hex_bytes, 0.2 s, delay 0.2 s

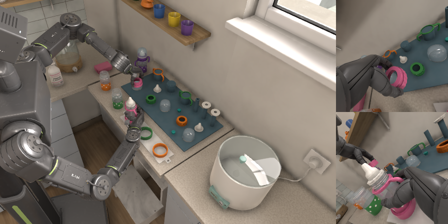R -139 957 922, -59 14 80, 80 0 59, 52, tips 13 8 105, 17 72 105, 3 73 105, -11 72 102, -23 69 92. L -121 877 1063, 1 100 1, -54 1 -84, 53, tips 13 -6 105, 21 -71 105, 6 -71 105, -8 -35 48, -18 -34 44. Base. Camera 1028, 4 72 69, 100 -5 0

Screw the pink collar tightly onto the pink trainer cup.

8008008008008008008B680080080080080080080080080080080080080080080091C98D74D8027FF966872800800800800800800800800800800800800800800800800800800
